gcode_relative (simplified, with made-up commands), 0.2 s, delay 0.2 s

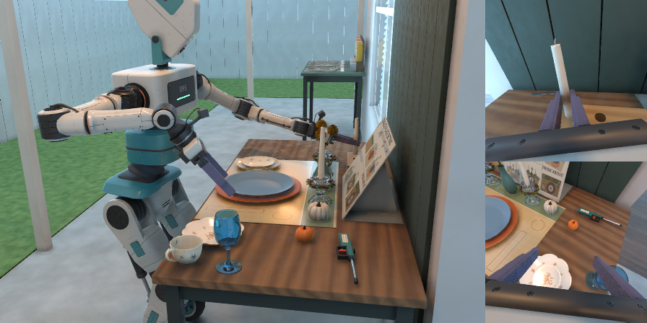R 471 -367 198, 52 33 -79, 53 -85 0, 128. L 707 519 98, 86 42 -30, 44 -90 0, 18. Base. Camera 1002 -1554 679, -36 88 -31, 93 37 -3

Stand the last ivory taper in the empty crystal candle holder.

T2 G91 G1 X-0.2 Y-0.1 Z23.5 A0.0 B0.0 C0.0 S0.0
